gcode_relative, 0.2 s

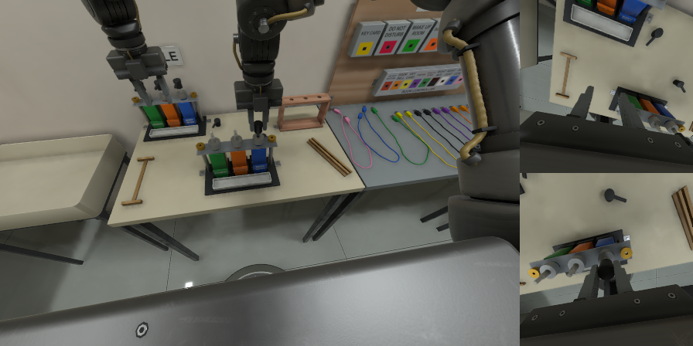R 519 -65 991, 1 1 -100, 0 -100 -1, 26. L 617 208 1037, 0 0 -100, 10 -100 0, 45. Base. Camera 120 -10 1315, 58 -9 -81, -15 -99 0

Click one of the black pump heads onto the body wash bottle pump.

T1 G91 G1 X0.0 Y0.9 Z-3.5 A0.0 B0.0 C0.0 S16.7
